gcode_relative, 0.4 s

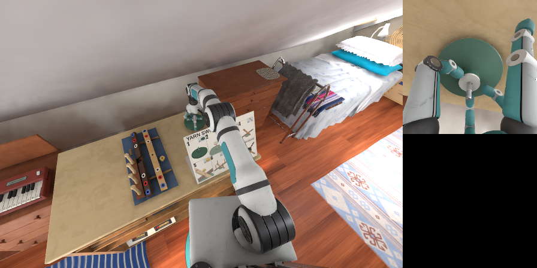R 772 171 48, 0 0 -100, 29 96 0, 47, tips 0 -32 133, 109 -36 132, 18 26 133, -18 25 133, -110 -36 132. Base. Camera 19 182 828, 61 -5 -79, -8 -100 0

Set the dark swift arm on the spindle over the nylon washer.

G91 G1 X0.3 Y0.1 Z2.1 A0.0 B0.0 C0.0 S47.2
M100 (index) 0.2 -0.2 -0.1
M100 (little) 0.8 -0.2 0.9
